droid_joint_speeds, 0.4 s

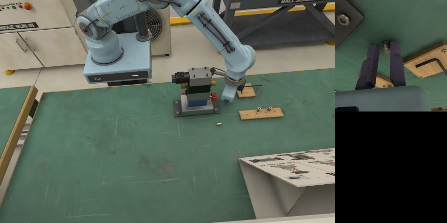R joints -57 55 3 76 -19 58 -18, 389 533 17, 0 1 -100, -89 46 0, 19. Torso joints 473. Base. Camera 873 287 654, -56 -1 -83, 6 100 -5

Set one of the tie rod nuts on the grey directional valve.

[0.00, 0.01, 0.00, 0.00, 0.00, -0.01, 0.00, 0.74, 0.000, 0.000, 0.000, 0.000]
